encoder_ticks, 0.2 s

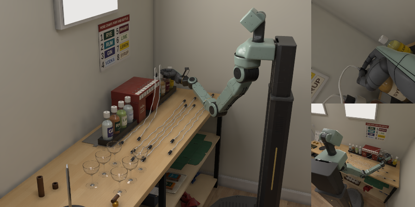R joints 54 33 76 68 -32 34, 672 -548 212, 97 22 13, 22 -98 -2, 1, tips 25 42 130, 24 70 132, 8 54 76, -14 52 68. Torso joints 516. Base. Camera 155 2368 1125, 17 -91 -37, -98 -19 0
2663,2423,2914,2821,1685,2435,1,25,42,130,24,70,132,8,54,76,-14,52,68,516,0,0,2048

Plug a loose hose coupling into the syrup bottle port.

2663,2424,2914,2821,1685,2437,2,26,41,129,24,71,131,8,54,76,-14,52,68,516,0,0,2048
